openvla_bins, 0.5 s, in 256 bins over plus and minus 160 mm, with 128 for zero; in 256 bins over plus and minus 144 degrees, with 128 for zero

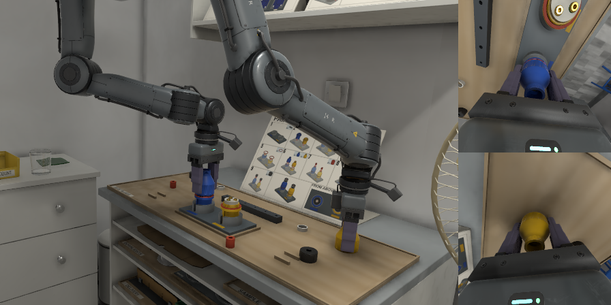R 278 208 912, -6 98 20, -25 18 -95, 53. L -67 94 1066, -6 98 20, -61 12 -78, 52. Base. Camera 398, 6 -98 -20

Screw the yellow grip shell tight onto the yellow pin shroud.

128 128 128 128 128 128 117 128 128 128 125 182 139 114 128 128 128
